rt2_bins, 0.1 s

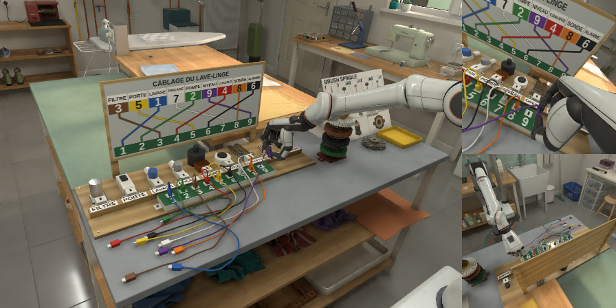R 779 67 87, 5 22 -97, 100 -3 5, 2, tips 23 50 154, 26 81 157, 9 64 89, -14 61 80, -31 59 73. Base. Camera -19 811 727, 70 -50 -51, -55 -83 6

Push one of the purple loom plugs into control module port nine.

0 128 128 128 128 128 128 255 127 126 129 127 129 129 128 128 128 127 128 127 128 129 127 128 128 128
